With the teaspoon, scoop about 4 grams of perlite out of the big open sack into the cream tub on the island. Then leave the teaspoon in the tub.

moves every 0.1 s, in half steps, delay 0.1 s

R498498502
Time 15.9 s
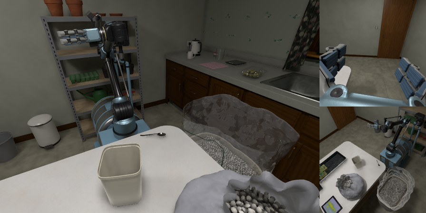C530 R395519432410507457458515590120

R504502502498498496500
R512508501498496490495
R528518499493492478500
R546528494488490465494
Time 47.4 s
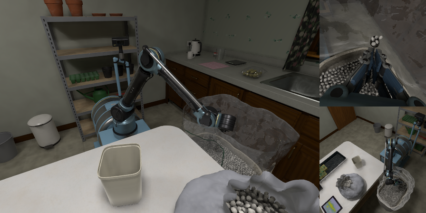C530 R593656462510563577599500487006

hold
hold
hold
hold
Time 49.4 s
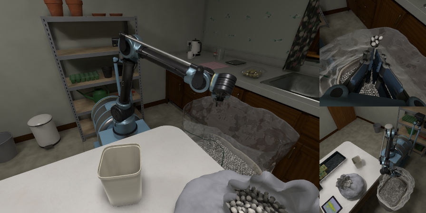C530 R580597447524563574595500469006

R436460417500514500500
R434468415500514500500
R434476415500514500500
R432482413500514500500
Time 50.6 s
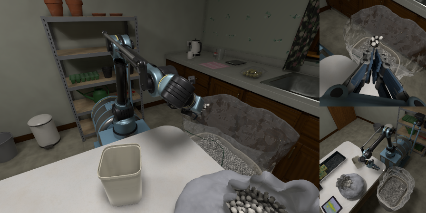C530 R537585387547562562580500440006

R430488413498514502500
R432488413500514500500
R432488413500516500500
R430488413500516500500
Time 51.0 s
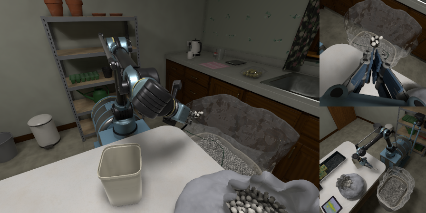C530 R525582370553563557574500432006

R428488413500514500500
R424490418500516500500
R420492424498516500500
R412490430498518500500
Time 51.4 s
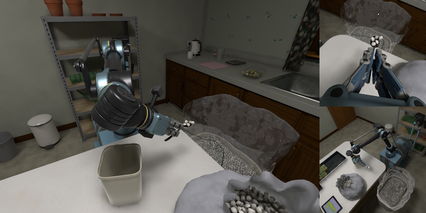C530 R509580352559562551565500424006

R407492437500518502500
R401494445500520502500
R398496453500520500500
R392496465500522500500
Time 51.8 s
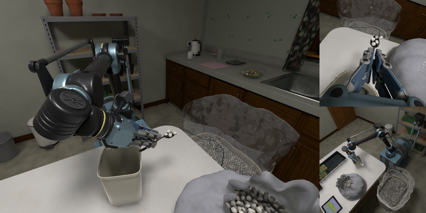C530 R489579340566562542554500416006

R390498471500522500500
R391498479498520502500
R393500481498518502500
R407500485500516500500
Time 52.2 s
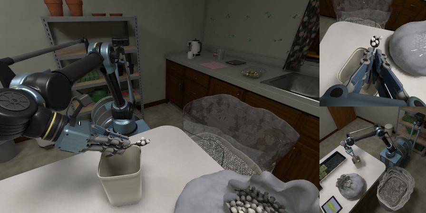C530 R464578333572563530539500408006

R425500488500514500500
R450500492500510502500
R470498495500506502500
R486498499500502500500
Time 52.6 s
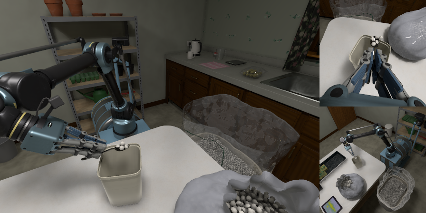C530 R455579331573563526533500406006

hold
hold
hold
R500500502498500506500
R502504502495500514500
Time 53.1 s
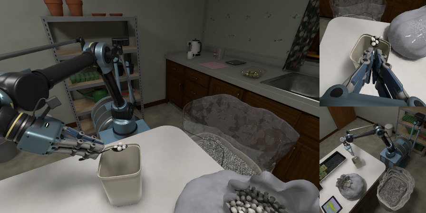C530 R455579331573563526533500406006

R504506504491500524500
R506508506490500533500
R510510507488500537500
R512510507488500537500
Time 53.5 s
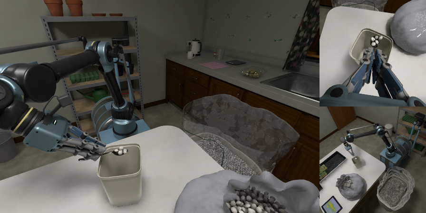C530 R456581332557580520533500406006

R516510507488500537500
R518510509488500537500
R520510509486500537500
R520510509486500537500
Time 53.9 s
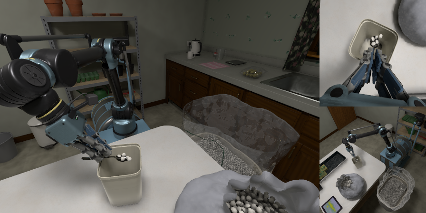C530 R460584333536592513533501406006

R520512509488500537500
R521512511488500537500
R520510509488500535500
R520510509488500535500
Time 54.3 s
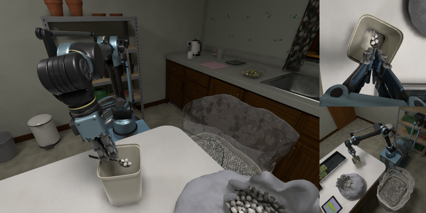C530 R465587335506600502533500406006

R518514509488500537500
R518514509488500537500
R520516507488500537500
R520518509488500535500
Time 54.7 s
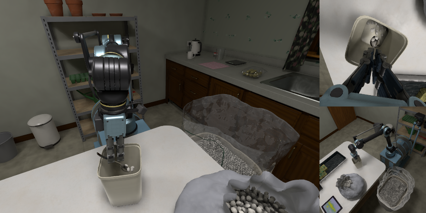C530 R468591336483598494533500406006

R518520509489500531500
R514524507493502524500
R506534504498502508500
R498540502504500490500
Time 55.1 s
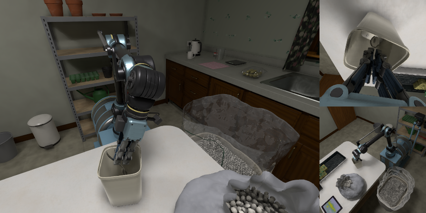C530 R472598337463592487533500405006

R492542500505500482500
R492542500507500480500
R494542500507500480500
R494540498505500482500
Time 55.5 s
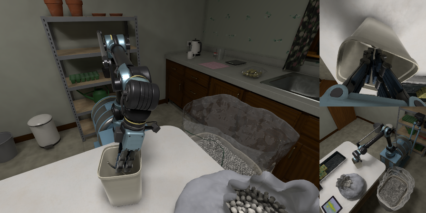C530 R471606337475596491533500406006

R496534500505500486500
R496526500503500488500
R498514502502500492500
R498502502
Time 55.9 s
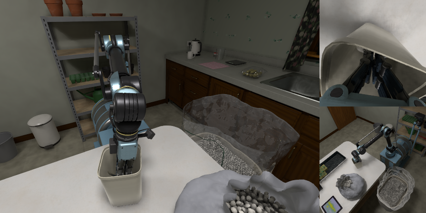C530 R470614337485599495533500406005

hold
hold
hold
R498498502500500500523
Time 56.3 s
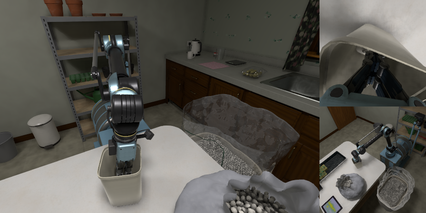C530 R470614337485599495533500406000

hold
hold
hold
hold
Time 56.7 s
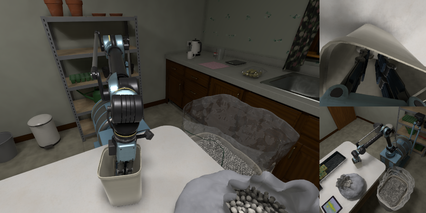C530 R470614337485599495533500406023

R500488502
R500476502
R500456502
R500436502500500498500
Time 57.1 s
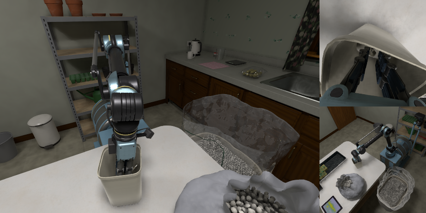C530 R470611337485599495533500406023

R498420502502500492500
R492408500505500484500
R486406497507500478500
R482410495509500472504
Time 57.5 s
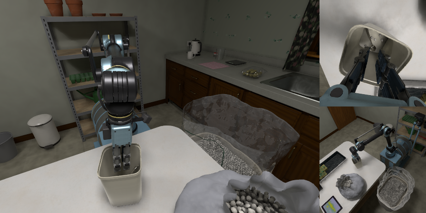C530 R469593337494600498533500406023

R480422495510500467500
R480434497510500465523
R482438497510500465500
R482436497510500465536
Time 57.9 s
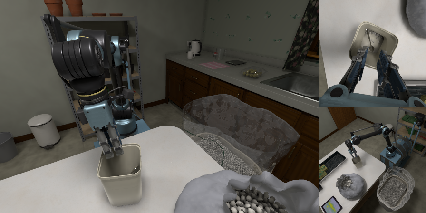C530 R466577336517598506533500405046

R484434497510500467500
R486432499510500467527
R490446498509500474500
R492464500505500484500
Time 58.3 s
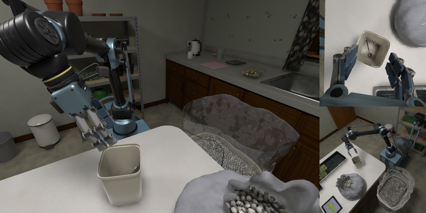C530 R463563334539591514533500406084

R496480500502500492500
hold
hold
hold
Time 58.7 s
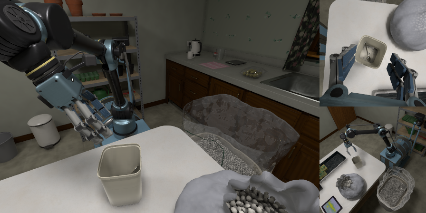C530 R463560334544589515533500405084

hold
hold
hold
hold
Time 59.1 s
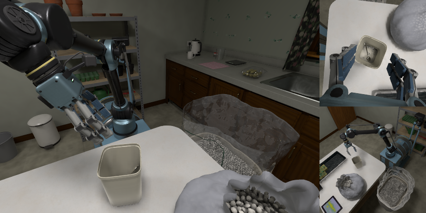C530 R463560334544589515533500406084

hold
hold
hold
hold
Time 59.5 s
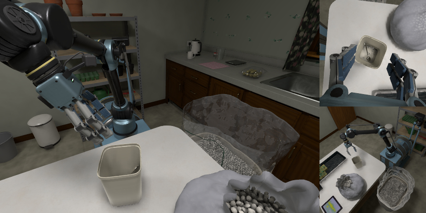C530 R463560334544589515533500406084

done
